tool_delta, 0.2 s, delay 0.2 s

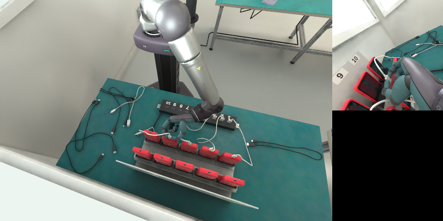R -24 605 174, -42 31 -85, -90 0 44, 0, tips 18 36 105, 18 56 108, 6 46 63, -11 43 56, -22 41 51. Base. Camera 754, -5 89 45, 100 6 0

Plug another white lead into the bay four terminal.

R497500501495496506501t501517491i504482488m500500500r500500500l500500500 B500500500
